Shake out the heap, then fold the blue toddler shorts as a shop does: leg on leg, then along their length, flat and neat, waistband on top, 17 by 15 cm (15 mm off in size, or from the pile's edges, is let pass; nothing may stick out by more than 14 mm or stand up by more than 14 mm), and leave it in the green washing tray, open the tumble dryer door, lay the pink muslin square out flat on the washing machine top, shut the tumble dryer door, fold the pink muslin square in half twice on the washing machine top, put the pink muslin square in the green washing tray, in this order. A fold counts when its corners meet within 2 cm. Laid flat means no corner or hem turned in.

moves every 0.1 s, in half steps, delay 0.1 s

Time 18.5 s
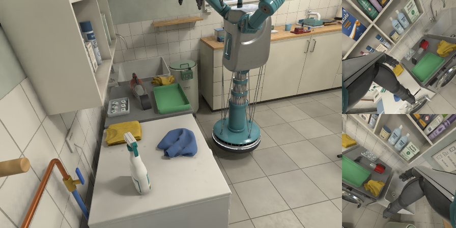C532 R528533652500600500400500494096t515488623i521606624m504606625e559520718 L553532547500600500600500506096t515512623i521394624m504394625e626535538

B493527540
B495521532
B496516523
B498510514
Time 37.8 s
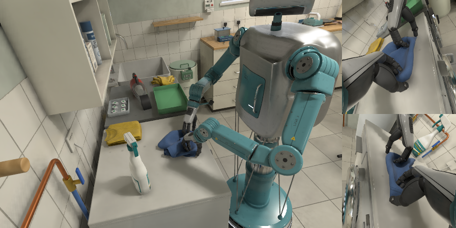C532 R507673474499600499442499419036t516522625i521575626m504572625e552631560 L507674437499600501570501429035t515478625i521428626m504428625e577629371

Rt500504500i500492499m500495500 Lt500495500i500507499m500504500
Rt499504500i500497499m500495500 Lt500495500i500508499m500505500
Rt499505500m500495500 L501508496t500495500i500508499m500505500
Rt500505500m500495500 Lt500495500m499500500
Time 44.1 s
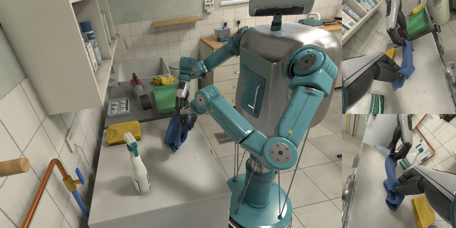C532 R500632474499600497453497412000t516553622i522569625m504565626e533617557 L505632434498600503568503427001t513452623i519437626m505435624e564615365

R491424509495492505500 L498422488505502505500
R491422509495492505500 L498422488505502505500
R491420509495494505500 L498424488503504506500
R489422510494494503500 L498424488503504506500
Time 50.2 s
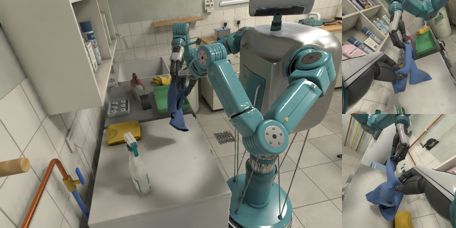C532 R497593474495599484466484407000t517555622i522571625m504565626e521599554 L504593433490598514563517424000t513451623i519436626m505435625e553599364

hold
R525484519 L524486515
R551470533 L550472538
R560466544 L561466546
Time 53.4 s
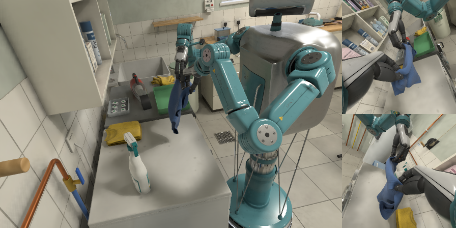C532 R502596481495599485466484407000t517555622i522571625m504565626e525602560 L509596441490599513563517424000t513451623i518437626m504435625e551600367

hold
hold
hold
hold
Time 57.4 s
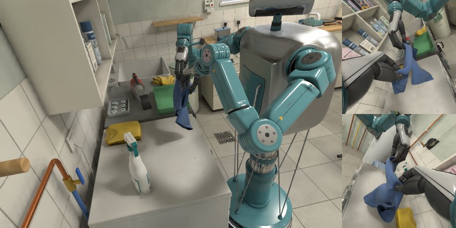C532 R502596481495599485466484407000t517555622i522571625m504565626e525602560 L509596441490599513563517424000t513451623i518437626m504435625e551600367

hold
hold
hold
hold
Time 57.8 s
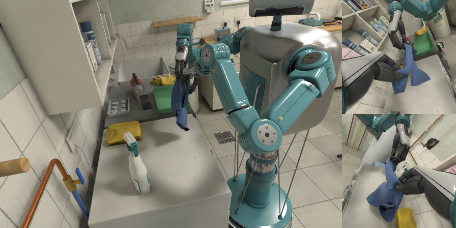C532 R502596481495599485466484407000t517555622i522571625m504565626e525602560 L509596441490599513563517424000t513451623i518437626m504435625e551600367

hold
hold
hold
hold
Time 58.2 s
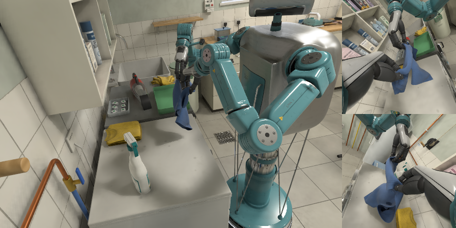C532 R502596481495599485466484407000t517555622i522571625m504565626e525602560 L509596441490599513563517424000t513451623i519437626m504435625e551600367

hold
R500500500500500500500
hold
hold
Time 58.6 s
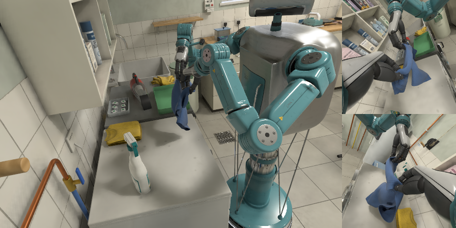C532 R502596481495599484466484407000t517555622i522571625m504565626e525602560 L509596441490599513563517424000t513451623i518437626m504435625e551600367

hold
hold
Rt500510494i498485496m501494497
Rt498481503i499502500m500509500
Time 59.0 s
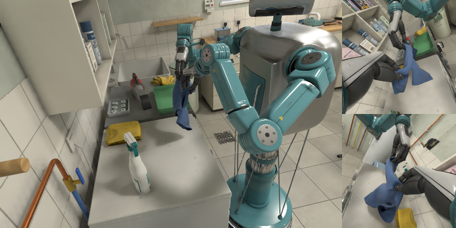C532 R502596481495599484466484407000t517555622i522571625m504565625e525602560 L509596441490599513563517424000t513451623i518437626m504435625e551600367

Rt498460504i499516500m500516500
Rt498454503i500519500m500523500
Ri500518500m500518500
Rt500480499i500507500
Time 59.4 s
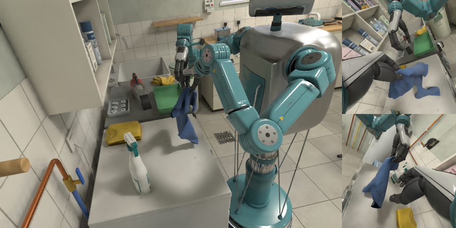C532 R502596481495599485466484407060t515512626i521588626m504586625e525602560 L509596441490599513563516424000t513451623i518437626m504435625e551600367

Rt500492499
Ri500499500
hold
hold
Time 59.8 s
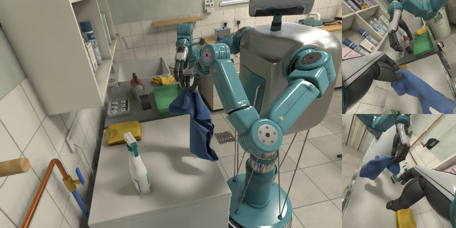C532 R502596481495599485466484407070t515505625i521589626m504590625e525602560 L509596441490599513563516424000t513451623i518437626m504435625e551600367

hold
hold
hold
hold
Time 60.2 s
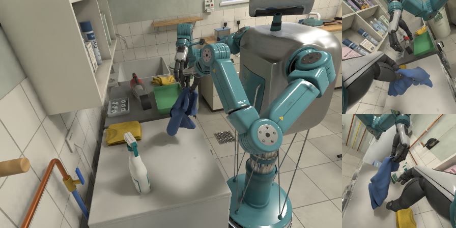C532 R502596481495599485466484407070t515505625i521589626m504590625e525602560 L509596441490599513563517424000t513451623i518437626m504435625e551600367

hold
hold
hold
hold
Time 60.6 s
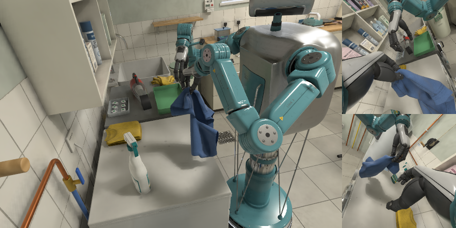C532 R502596481495599485466484407070t515505625i521589626m504590625e525602560 L509596441490599513563517424000t513451623i518437626m504435625e551600367

R499494504 L498496500
R497488510 L494494501
R496482519 L490488503
R495482525 L486484504
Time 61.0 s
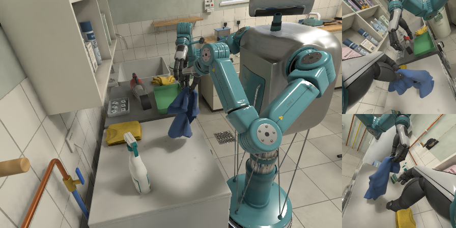C532 R502594483495599485466484407070t515505625i521589626m504590625e525601561 L508595441490599513563516424000t513451623i518437626m504435625e550599368

R496492533498500502500 L487480506
R495504539494502503500 L487482508
R497520539492502503500 L489484510
R499532536490500503500 L493488509
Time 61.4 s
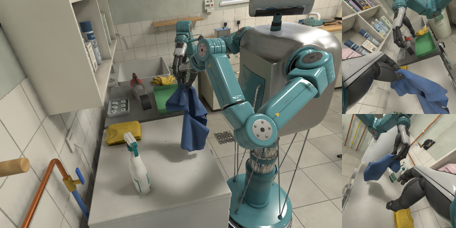C532 R501594491493598481465480408070t515505625i521589626m504590625e530603568 L505591442490599513563516424000t513451623i518437626m504435625e547596370

R500536528492500503500 L495492507
R499532522494500503500 L497494505
R498524516496500503500 L499496504
R500518512 L498498502
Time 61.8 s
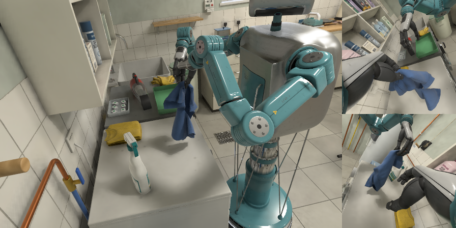C532 R501600495491597477466475409070t515505625i521589626m504590625e538608574 L505590444490599513563517424000t513451623i518437626m504435625e546595371

R501512508
hold
R500500500
hold
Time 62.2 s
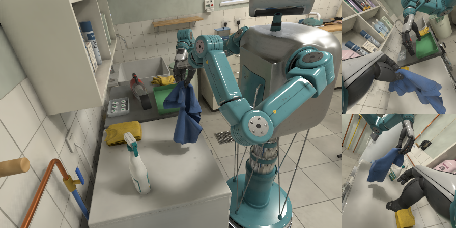C532 R501602496491597476466475409070t515505625i521589626m504590625e540608576 L504589444490599513563517424000t513451623i518437626m504435625e546595371

hold
hold
hold
hold
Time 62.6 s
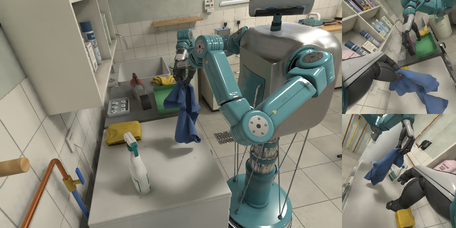C532 R501602496491597477466475409070t515505625i521589626m504590625e540608575 L504589444490599513563517424000t513451623i518437626m504435625e546595371

hold
hold
hold
hold
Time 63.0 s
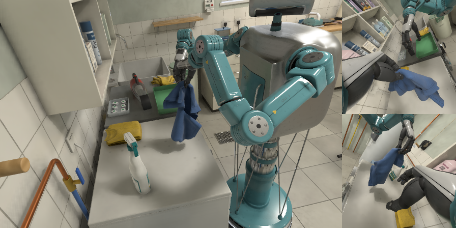C532 R501602496491597477466475409070t515505625i521589626m504590625e540608575 L504590444490599513563517424000t513451623i518437626m504435625e546595371

hold
hold
hold
hold
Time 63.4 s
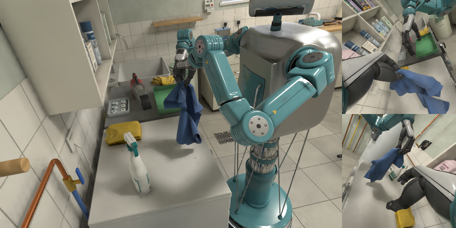C532 R501602496491597477466475409070t515505625i521589626m504590625e540608575 L504589444490599513563517424000t513451623i518437626m504435625e546595371

hold
hold
hold
hold
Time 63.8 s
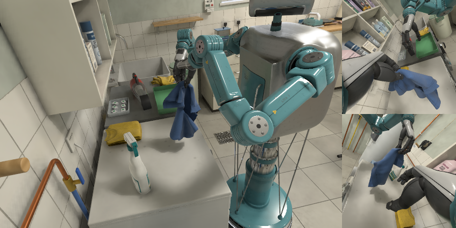C532 R501602496491597477466475409070t515505625i521589626m504590625e540608575 L504589444490599513563517424000t513451623i518437626m504435625e546595371

hold
hold
hold
hold
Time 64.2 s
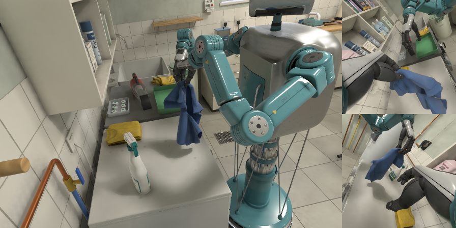C532 R501602496491597477466475409070t515505625i521589626m504590625e540608575 L504589444490599513563517424000t513451623i518437626m504435625e546595371

hold
hold
hold
hold
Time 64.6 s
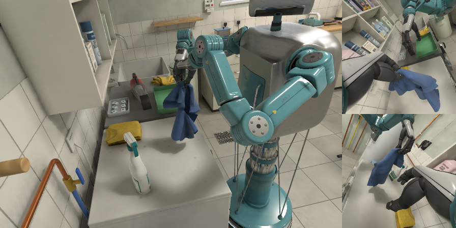C532 R501602496491597477466475409070t515505625i521589626m504590625e540608575 L504589444490599513563517424000t513451623i518437626m504435625e546595371

hold
hold
hold
hold
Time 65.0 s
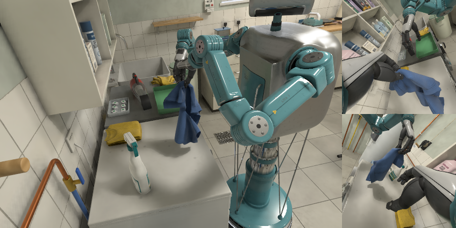C532 R501602496491597477466475409070t515505625i521589626m504590625e540608575 L504589444490599513563517424000t513451623i518437626m504435625e546595371

hold
hold
hold
hold
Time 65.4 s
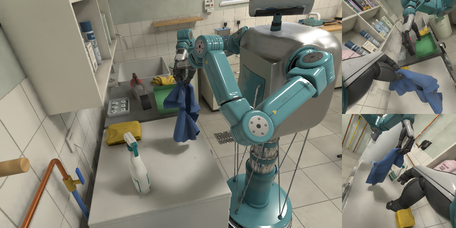C532 R501602496491597477466475409070t515505625i521589626m504590625e540608575 L504589444490599513563517424000t513451623i518437626m504435625e546595371

hold
hold
hold
hold
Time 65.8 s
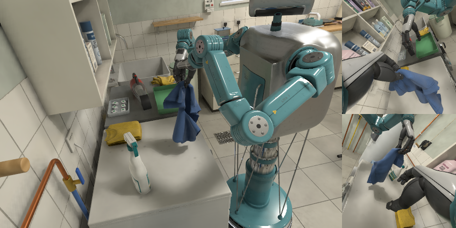C532 R501602496491597477466475409070t515505625i521589626m504590625e540608575 L504589444490599513563517424000t513451623i518437626m504435625e546595371

hold
hold
hold
hold
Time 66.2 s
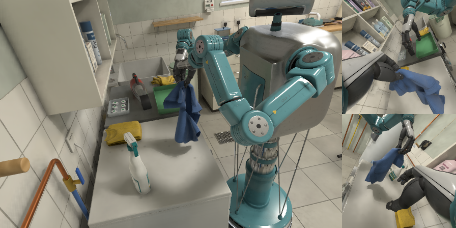C532 R501602496491597477466475409070t515505625i521589626m504590625e540608575 L504589444490599513563517424000t513451623i518437626m504435625e546595371

hold
hold
hold
hold
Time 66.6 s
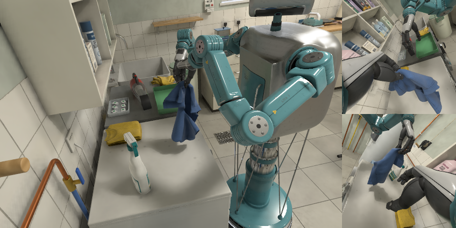C532 R501602496491597477466475409070t515505625i521589626m504590625e540608575 L504589444490599513563517424000t513451623i518437626m504435625e546595371

hold
hold
hold
hold
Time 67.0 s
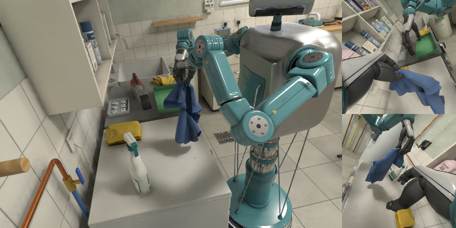C532 R501602496491597477466475409070t515505625i521589626m504590625e540608575 L504589444490599513563517424000t513451623i518437626m504435625e546595371

hold
hold
hold
hold
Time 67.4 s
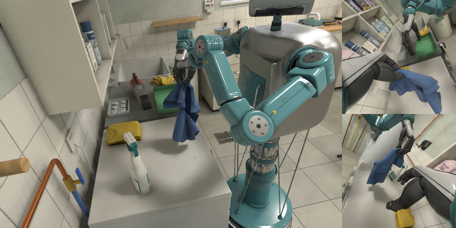C532 R501602496491597477466475409070t515505625i521589626m504590625e540608575 L504589444490599513563517424000t513451623i518437626m504435625e546595371

hold
hold
hold
hold
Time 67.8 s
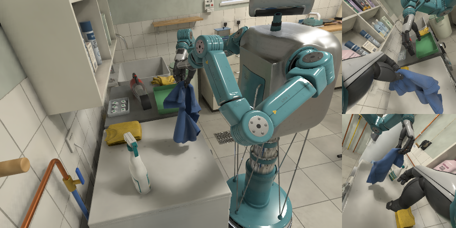C532 R501602496491597477466475409070t515505625i521589626m504590625e540608575 L504589444490599513563517424000t513451623i518437626m504435625e546595371

hold
hold
hold
hold
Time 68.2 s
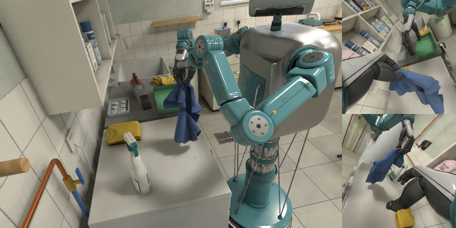C532 R501602496491597477466475409070t515505625i521589626m504590625e540608575 L504589444490599513563517424000t513451623i518437626m504435625e546595371

hold
hold
hold
hold
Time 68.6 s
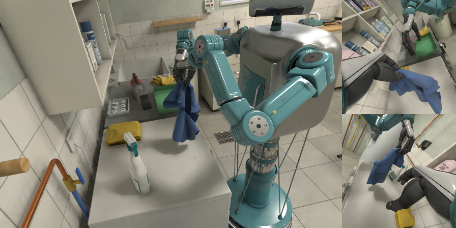C532 R501602496491597477466475409070t515505625i521589626m504590625e540608575 L504589444490599513563517424000t513451623i518437626m504435625e546595371

hold
hold
hold
hold
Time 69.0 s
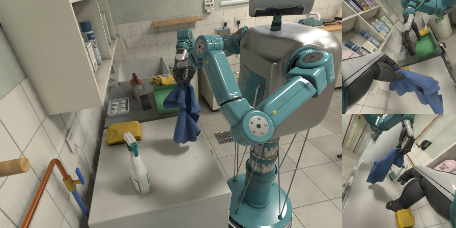C532 R501602496491597477466475409070t515505625i521589626m504590625e540608575 L504589444490599513563517424000t513451623i518437626m504435625e546595371

hold
hold
hold
hold
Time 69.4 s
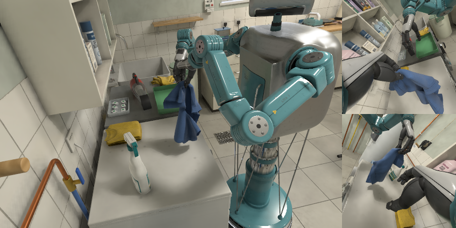C532 R501602496491597477466475409070t515505625i521589626m504590625e540608575 L504589444490599513563517424000t513451623i518437626m504435625e546595371

hold
hold
hold
hold
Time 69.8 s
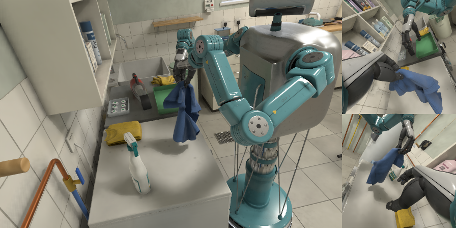C532 R501602496491597477466475409070t515505625i521589626m504590625e540608575 L504589444490599513563517424000t513451623i518437626m504435625e546595371

hold
hold
hold
hold
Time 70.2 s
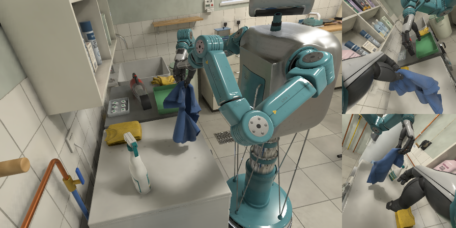C532 R501602496491597477466475409070t515505625i521589626m504590625e540608575 L504589444490599513563517424000t513451623i518437626m504435625e546595371

hold
hold
hold
hold
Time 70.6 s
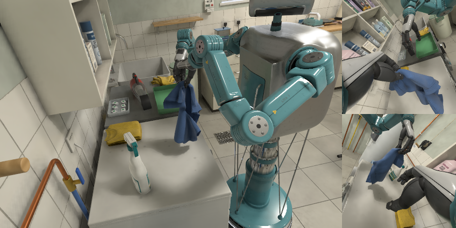C532 R501602496491597477466475409070t515505625i521589626m504590625e540608575 L504589444490599513563517424000t513451623i518437626m504435625e546595371

hold
hold
hold
hold
